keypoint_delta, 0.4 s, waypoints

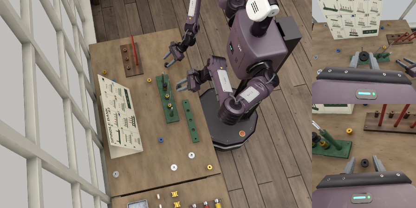R 33 1690 1034, -64 71 -28, -41 0 91, 52. L 94 1459 733, -71 71 -2, -3 0 100, 28. Base. Camera 1744, -2 92 40, 100 2 0

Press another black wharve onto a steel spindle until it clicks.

R501502502498497500498498500 L501501500501499473500499529 B500500500
